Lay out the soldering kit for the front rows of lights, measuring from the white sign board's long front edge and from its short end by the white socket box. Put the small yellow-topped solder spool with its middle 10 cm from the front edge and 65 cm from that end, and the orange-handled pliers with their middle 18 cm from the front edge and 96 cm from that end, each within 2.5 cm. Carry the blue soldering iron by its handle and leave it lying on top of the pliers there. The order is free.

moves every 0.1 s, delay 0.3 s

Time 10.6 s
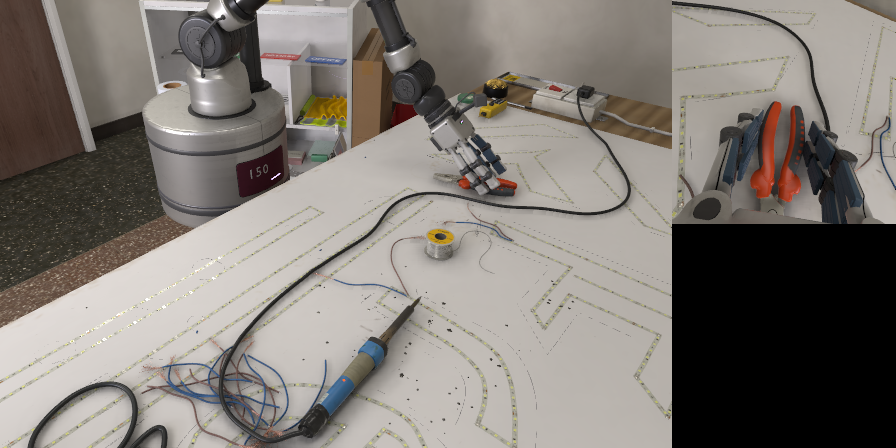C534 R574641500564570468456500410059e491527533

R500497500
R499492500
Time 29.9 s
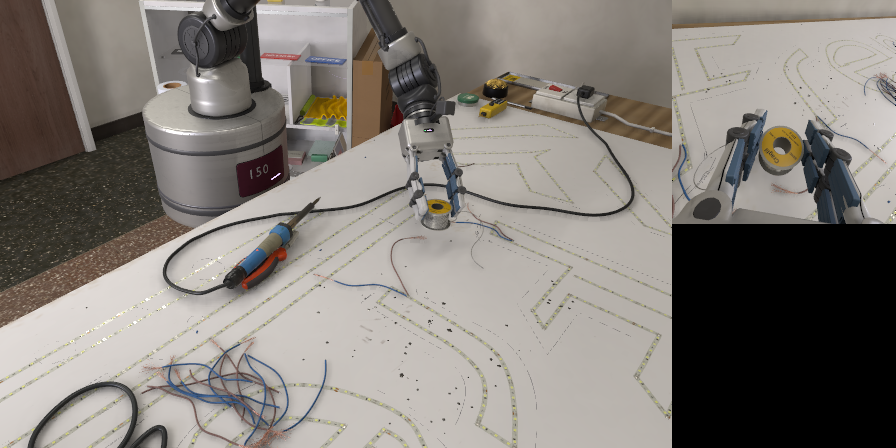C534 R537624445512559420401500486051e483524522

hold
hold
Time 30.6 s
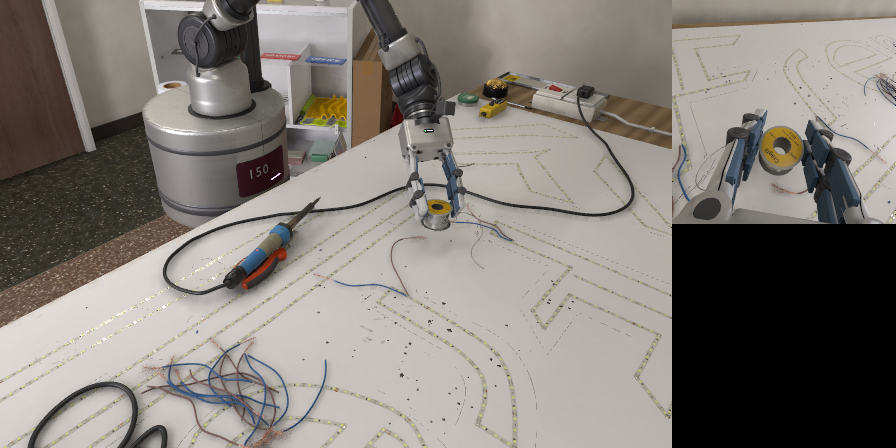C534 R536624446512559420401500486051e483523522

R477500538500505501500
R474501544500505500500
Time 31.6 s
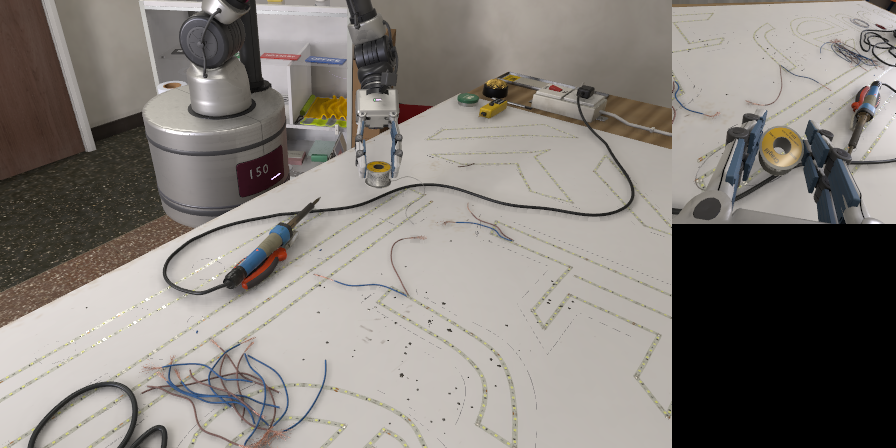C534 R510624487499559419400500502051e478512545

R480514533500504500500
R487522521501503501500
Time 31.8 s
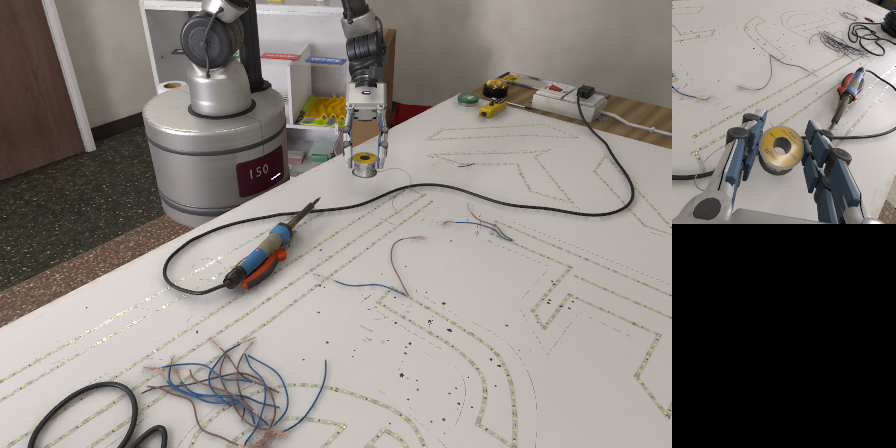C534 R504625497496559419400500505051e477510551

R493525511501502501500
R497522505
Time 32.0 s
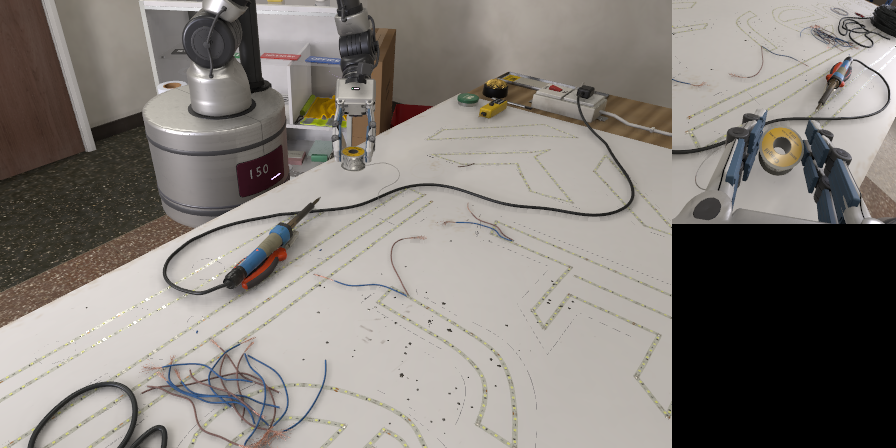C534 R499627505494558419400500508051e479511556

R499517502
R500512500
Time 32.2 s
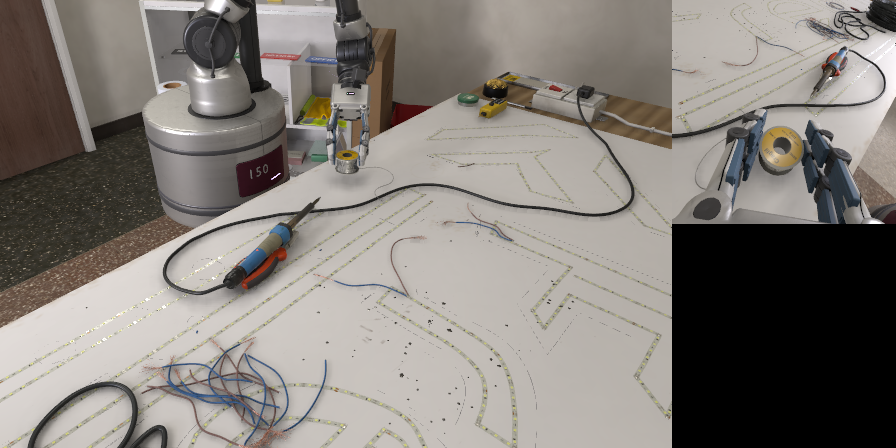C534 R498633507492559419400499510051e483515558

hold
R500501500
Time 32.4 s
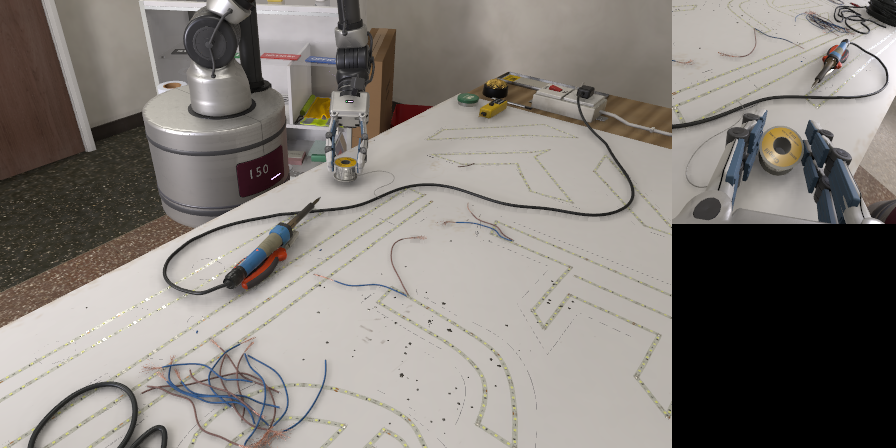C534 R497636508491559419401499510051e486518558

hold
hold
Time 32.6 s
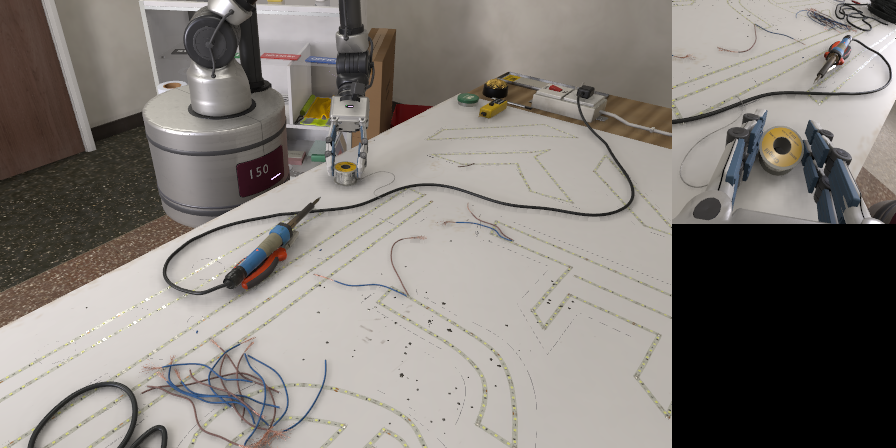C534 R497638508492559420401499510051e487519558

R500500500500500500521
hold
hold
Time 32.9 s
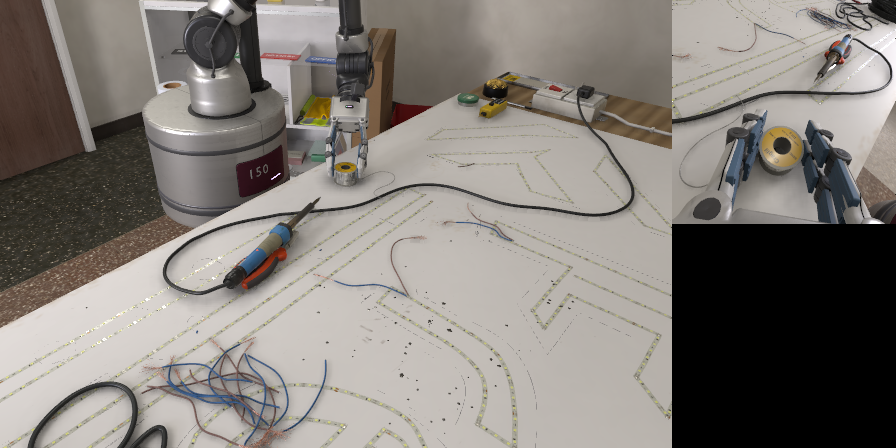C534 R497638508492559420401499510051e487519558

hold
hold
hold
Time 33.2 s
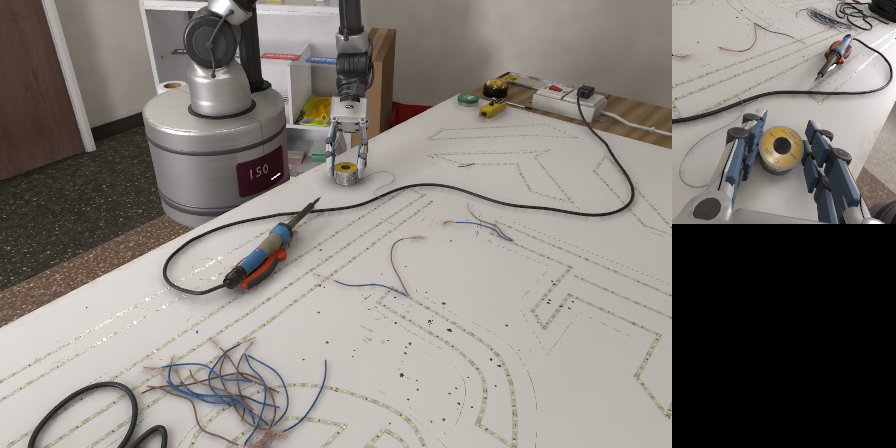C534 R497638508492559420401499510051e487519558

hold
hold
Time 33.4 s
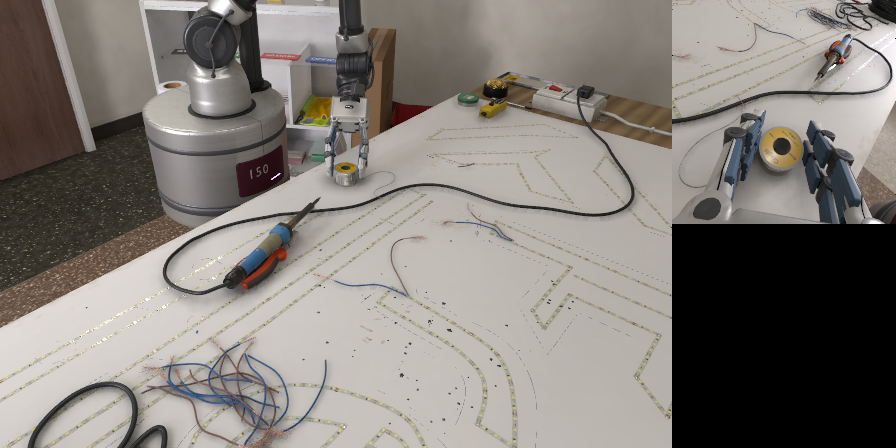C534 R497638508492559420401499510061e487519558

hold
R500496500
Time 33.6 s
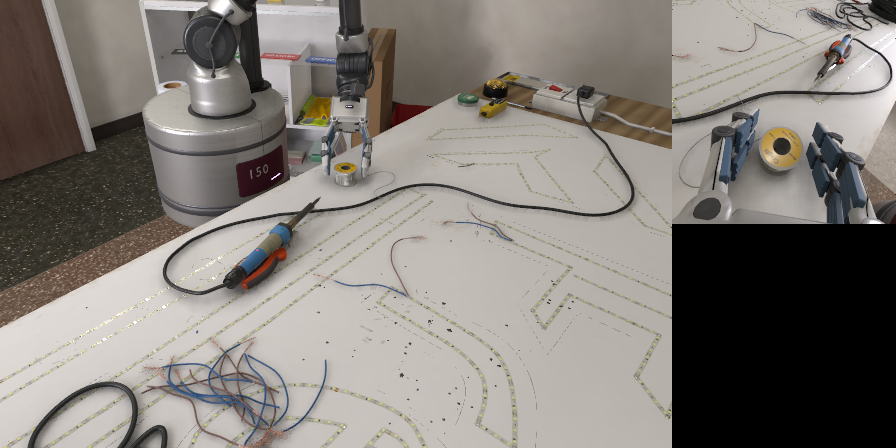C534 R497638508492559420401499510072e487519558

R500490500
R501481501
R502473502500500499515
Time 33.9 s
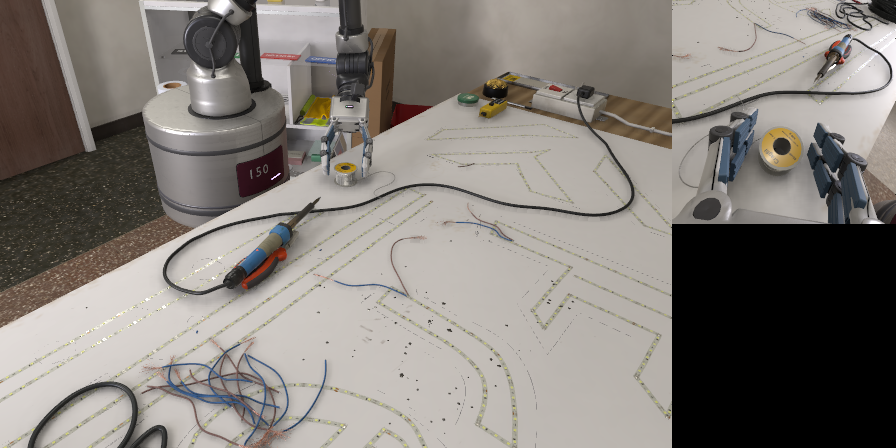C534 R497638508492559420401499510072e487519558

R507469506
R512469510500500500525
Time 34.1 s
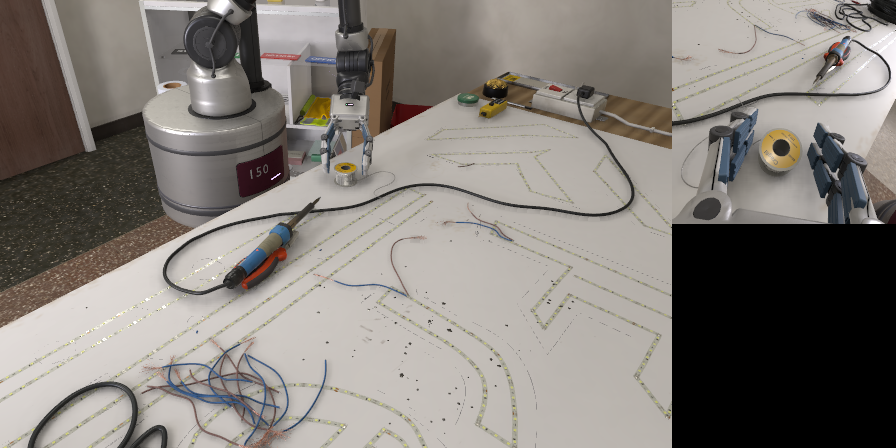C534 R497635508492559420401499510072e484516558

R514474511
R512480509499500500518
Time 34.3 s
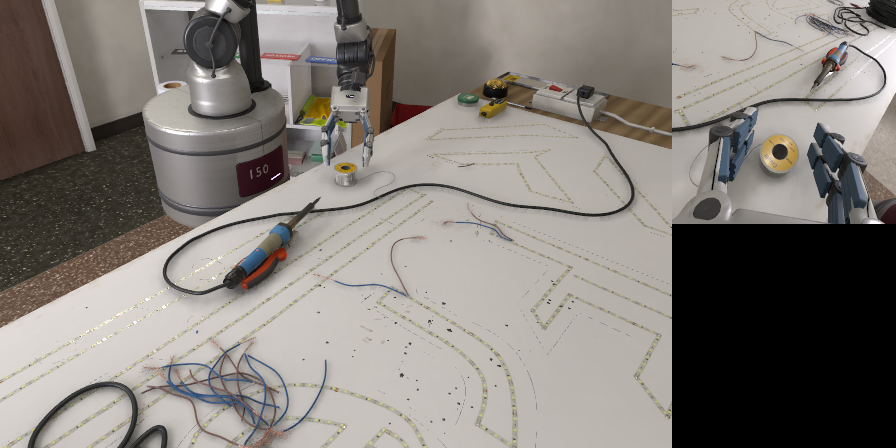C534 R498628509492559420401500510073e478511559

R508487506
R505492504
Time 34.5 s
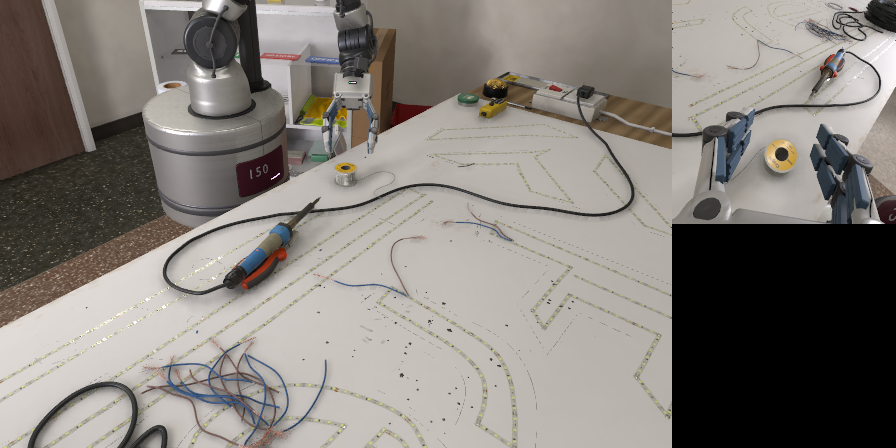C534 R501622511492559420400500510087e473508559

hold
hold
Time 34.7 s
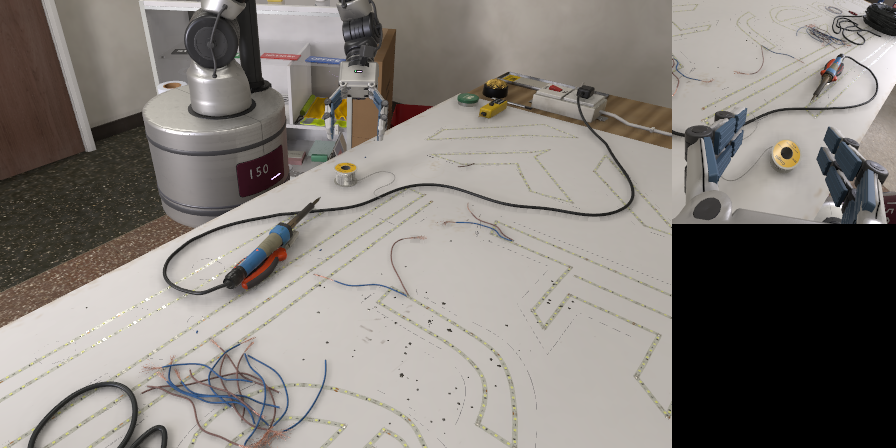C534 R503618513492559420400500510101e471507560

hold
hold
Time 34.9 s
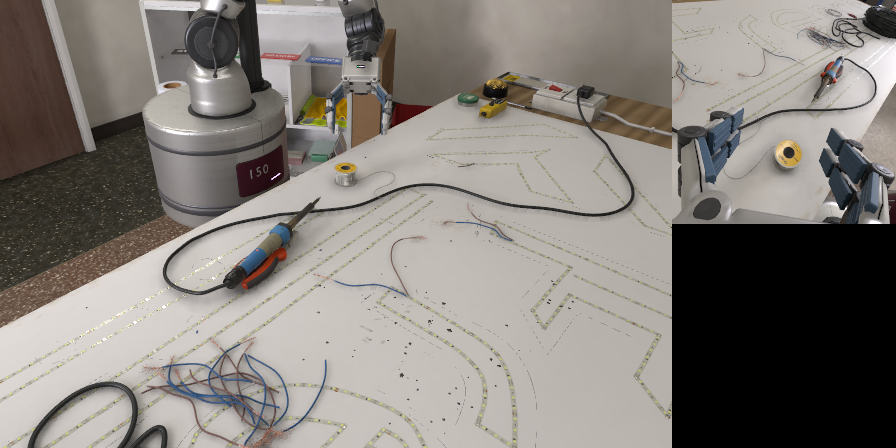C534 R504617514492559419400500510100e471506560

R500500500
hold
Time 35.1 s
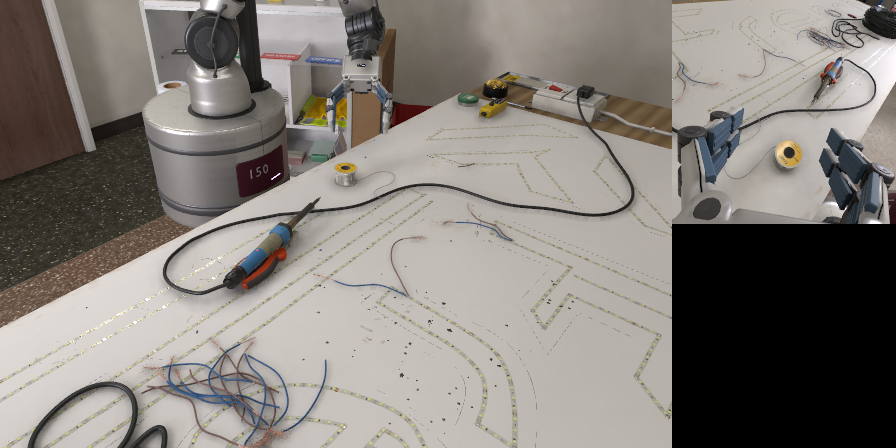C534 R504617513492559419400500510100e471506560

hold
hold
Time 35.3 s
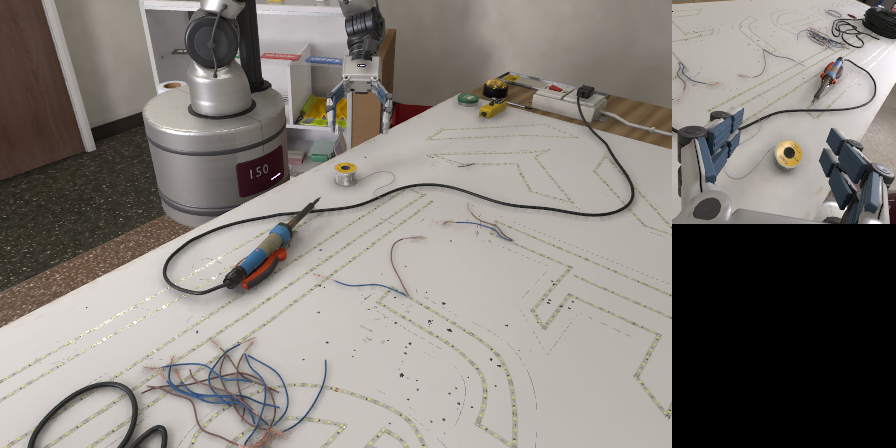C534 R504617513492559419400500510100e471506560

hold
hold
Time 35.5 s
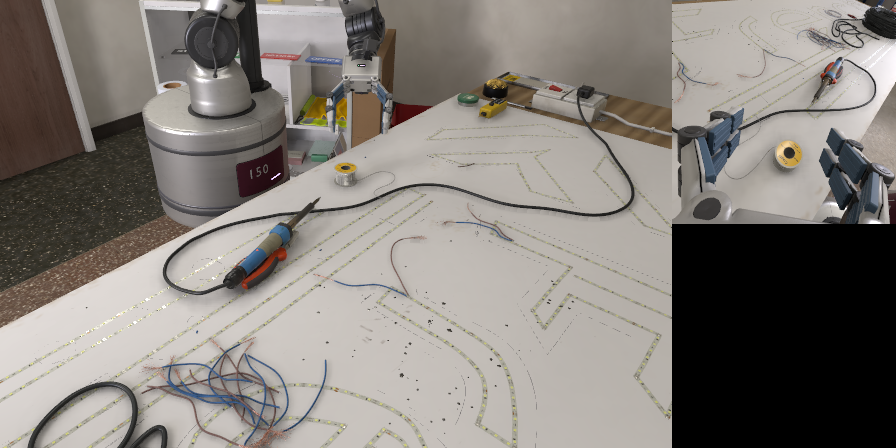C534 R504617513492559419400500510100e471506560

hold
hold
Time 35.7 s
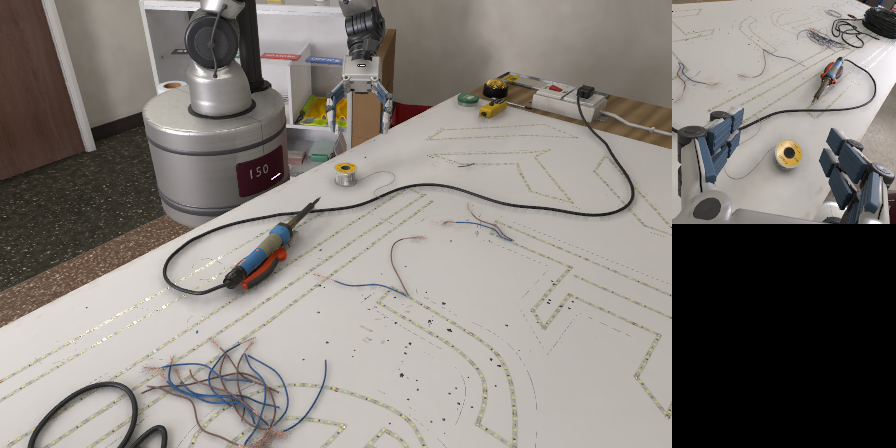C534 R504617513492559419400500510100e471506560

done
